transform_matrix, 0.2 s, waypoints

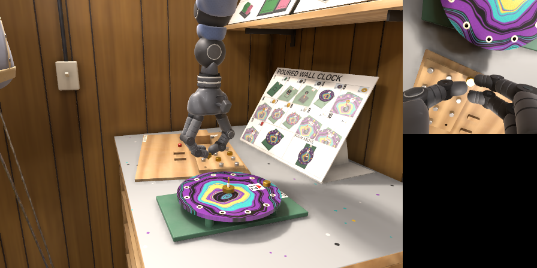R 635 -57 64, -2 0 -100, -98 -20 2, 4, tips 0 -16 159, 15 16 161, -15 7 159. Camera 385 -804 337, 29 92 -27, 95 -30 0
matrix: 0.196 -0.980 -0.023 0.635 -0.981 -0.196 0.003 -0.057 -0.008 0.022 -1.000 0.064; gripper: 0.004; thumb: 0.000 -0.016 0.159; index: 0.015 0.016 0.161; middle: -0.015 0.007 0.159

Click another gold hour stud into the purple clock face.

matrix: 0.195 -0.980 -0.028 0.633 -0.981 -0.195 0.003 -0.111 -0.008 0.027 -1.000 0.083; gripper: 0.000; thumb: 0.000 -0.013 0.157; index: 0.015 0.011 0.158; middle: -0.015 0.006 0.159
